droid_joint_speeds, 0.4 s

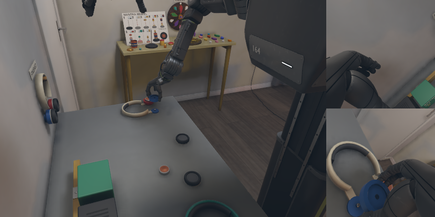R joints 64 87 -122 112 10 -54 129, 316 -491 77, 0 0 -100, 60 -80 0, 47, tips 13 9 104, 20 68 105, 5 68 105, -8 35 48, -18 35 43. L joints 142 13 -114 102 101 -68 84, 474 -29 528, 0 0 -100, -100 0 0, 81, tips 13 10 103, 18 -89 104, 3 -90 105, -11 -90 102, -24 -88 86. Torso joints 863. Base. Camera 495 452 587, -20 -84 -51, -97 23 0

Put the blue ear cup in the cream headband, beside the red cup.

[-0.11, -0.16, -0.04, -0.16, -0.09, 0.05, 0.19, 0.60, 0.000, 0.000, 0.000, 0.000, 0.000, 0.000, 0.000, 0.000, 0.000, 0.000, 0.000, 0.000, 0.000, 0.000, 0.000, 0.00, 0.00, 0.00, 0.00, 0.00, 0.00, 0.00, 0.00, 0.000, 0.000, 0.000, 0.000, 0.000, 0.000, 0.000, 0.000, 0.000, 0.000, 0.000, 0.000, 0.000, 0.000, 0.000, 0.000, 0.000, 0.000, 0.000]
